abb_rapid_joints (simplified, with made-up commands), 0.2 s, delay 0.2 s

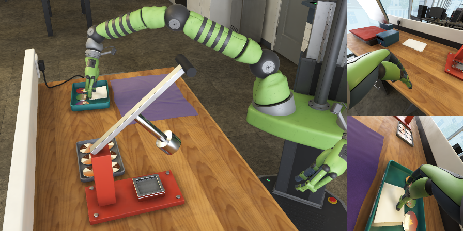R joints 58 40 -28 55 52 74 -120, 365 -899 908, 2 -16 -99, 91 41 -4, 27, tips 16 11 146, 15 71 144, 7 33 82. L joints -18 26 -6 110 42 4 -18, 662 29 1019, 5 -57 -82, -100 -9 0, 6, tips 17 -26 146, 15 -61 144, 6 -34 82. Torso joints 430. Camera 1420 60 1634, -76 -40 -52, -47 88 0
T_ROB_R: MoveAbsJ [58.0,40.2,-28.1,55.3,51.6,73.5,-119.9], v10, fine, tool0;
T_ROB_R: g_MoveTo 26.6;
T_ROB_R: Set_thumb [16.1,10.6,146.5];
T_ROB_R: Set_index [14.9,71.5,144.2];
T_ROB_R: Set_middle [6.5,32.8,81.6];
T_ROB_L: MoveAbsJ [-18.2,25.9,-5.8,110.3,42.0,3.5,-17.7], v10, fine, tool0;
T_ROB_L: g_MoveTo 6.4;
T_ROB_L: Set_thumb [16.7,-26.1,146.5];
T_ROB_L: Set_index [14.9,-61.1,143.9];
T_ROB_L: Set_middle [6.0,-33.9,82.5];
Set_torso [430.0];

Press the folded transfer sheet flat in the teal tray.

T_ROB_R: MoveAbsJ [58.2,41.3,-28.2,55.4,52.3,72.7,-120.8], v30, fine, tool0;
T_ROB_R: g_MoveTo 27.4;
T_ROB_R: Set_thumb [14.6,9.7,146.3];
T_ROB_R: Set_index [14.9,71.4,144.2];
T_ROB_R: Set_middle [6.1,34.0,81.7];
T_ROB_L: MoveAbsJ [-18.4,26.0,-6.0,110.2,42.0,3.5,-17.6], v10, fine, tool0;
T_ROB_L: g_MoveTo 5.6;
T_ROB_L: Set_thumb [15.4,-20.1,144.5];
T_ROB_L: Set_index [15.0,-60.8,144.2];
T_ROB_L: Set_middle [6.0,-33.8,82.3];
